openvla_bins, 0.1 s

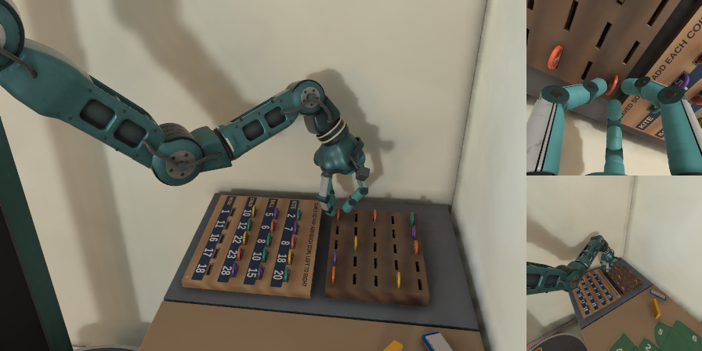R 152 61 1054, 3 87 49, -99 -6 16, 21, tips 0 -19 153, 16 9 152, -16 9 152. Base. Camera 628, -4 -87 -49

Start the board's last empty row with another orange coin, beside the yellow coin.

128 131 129 128 128 128 21 128 128 128 128 128 128 128 128 128 128 128 128
